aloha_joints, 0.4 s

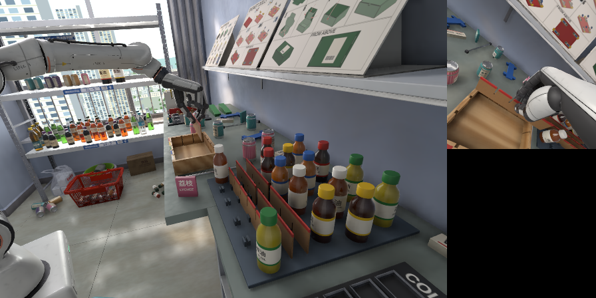R joints -15 12 81 -52 65 31, 725 80 1003, 9 -10 -99, 92 -38 12, 0, tips 22 57 176, 34 75 177, 9 75 178, -14 61 79, -31 59 72. Torso joints 305. Base. Camera 291 -667 1219, 55 74 -39, 78 -63 -8
[-0.260, 0.218, 1.413, -0.900, 1.133, 0.533, 0.00, 0.022, 0.057, 0.176, 0.034, 0.075, 0.177, 0.009, 0.075, 0.178, -0.014, 0.061, 0.079, -0.031, 0.059, 0.072, 0.305, 0.000, 0.000, 0.000]

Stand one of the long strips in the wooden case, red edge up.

[-0.259, 0.212, 1.454, -0.897, 1.087, 0.573, 0.00, 0.024, 0.079, 0.167, 0.031, 0.066, 0.174, 0.008, 0.064, 0.172, -0.014, 0.061, 0.079, -0.030, 0.059, 0.072, 0.305, 0.000, 0.000, 0.000]
